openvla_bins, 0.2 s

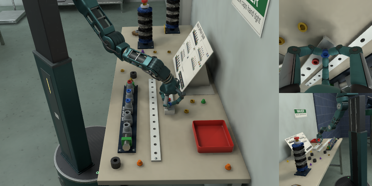R 151 63 1379, 3 81 58, -99 9 -7, 19, tips 0 -18 135, 15 9 135, -15 9 135. Base. Camera 895, -3 -81 -58

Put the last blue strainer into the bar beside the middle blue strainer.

118 112 111 128 127 127 8 128 128 128 128 128 128 128 128 128 128 128 128
